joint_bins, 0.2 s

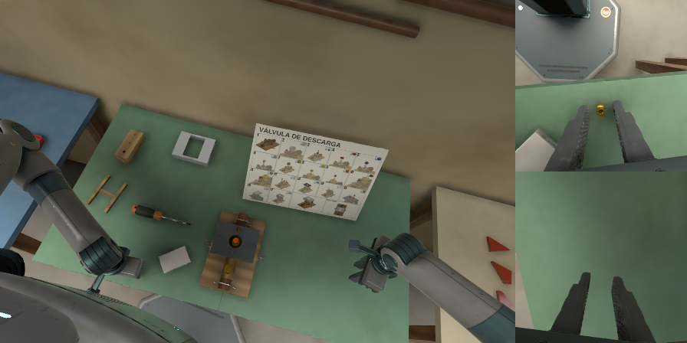R joints 85 72 -121 118 69 -60 -30, 427 -434 148, 0 0 -100, 99 -12 0, 31. L joints 48 39 -126 135 21 -80 -54, 190 191 22, 0 0 -100, -19 98 0, 34. Torso joints 924. Base. Camera 165 -131 1037, 45 8 -89, 36 -93 10

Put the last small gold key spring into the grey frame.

128 128 128 128 128 128 128 61 128 128 128 128 128 128 128 67 128 128 128 128
